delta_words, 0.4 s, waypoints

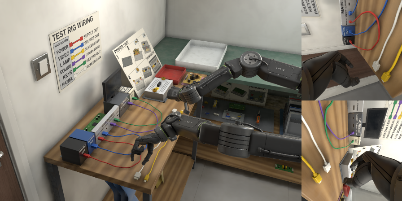R 129 767 1258, 22 64 73, -94 -7 33, 19, tips 13 17 104, 13 61 106, 5 37 62, -9 34 55, -18 33 49. L -41 768 812, -33 64 -69, 92 6 -38, 19, tips 12 -17 104, 12 -61 105, 6 -37 62, -9 -34 56, -18 -33 50. Base. Camera 851, 0 53 85, 100 -1 0

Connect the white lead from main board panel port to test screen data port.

R left 1 down 75 near 1 cw 2t500500500i500500500m500500500r500500500l500500500 L left 3 down 75 near 1 ccw 1 open 1t500500500i500500499m500500500r500500499l500500500
